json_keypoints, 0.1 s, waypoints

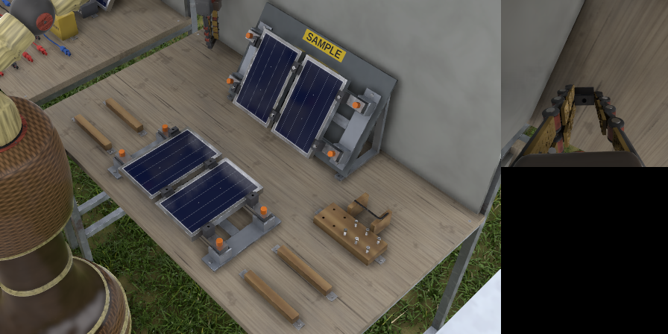R 875 93 78, 6 1 -100, -85 -52 -6, 29. Base. Camera -306 -1465 1475, 45 52 -73, 75 -66 0
{"arm": {"points": [867.7, 92.0, 197.6, 895.7, 106.2, 79.2, 853.8, 80.3, 76.4]}, "base": [0.0, 0.0, 0.000]}

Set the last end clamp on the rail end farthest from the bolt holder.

{"arm": {"points": [854.3, 84.9, 249.2, 869.5, 91.2, 129.9, 852.3, 80.6, 128.9]}, "base": [0.0, 0.9, 0.000]}
